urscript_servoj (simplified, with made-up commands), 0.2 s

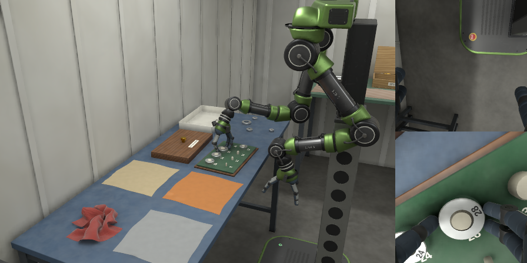R joints -27 3 102 22 -73 144, 465 15 893, -1 -3 -100, -46 -89 3, 53, tips 0 -36 145, 12 35 146, -12 34 147. L joints 0 -49 123 0 -103 -6, 116 212 804, 19 -6 -98, -98 7 -20, 126, tips 0 75 145, 12 -74 147, -12 -74 147. Torso joints 698. Base. Camera -122 1648 1690, 38 -85 -38, -91 -40 -1
right: servoj([-0.4704, 0.0521, 1.7785, 0.3792, -1.2822, 2.5171])
right: rq_move(148)
right: set_thumb([0.000, -0.036, 0.145])
right: set_index([0.012, 0.035, 0.146])
right: set_middle([-0.012, 0.034, 0.147])
left: servoj([0.0017, -0.8510, 2.1496, 0.0002, -1.8008, -0.0995])
left: rq_move(0)
left: set_thumb([0.000, 0.075, 0.145])
left: set_index([0.012, -0.074, 0.147])
left: set_middle([-0.012, -0.074, 0.147])
set_torso([0.698])
set_base([0.000, 0.000, 0.0000])

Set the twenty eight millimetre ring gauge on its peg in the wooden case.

right: servoj([-0.4706, 0.0522, 1.7775, 0.3789, -1.2819, 2.5170])
right: rq_move(121)
right: set_thumb([0.000, -0.044, 0.145])
right: set_index([0.012, 0.041, 0.147])
right: set_middle([-0.012, 0.040, 0.147])
left: servoj([0.0027, -0.8511, 2.1498, -0.0001, -1.8008, -0.1006])
set_base([0.000, 0.000, 0.0001])
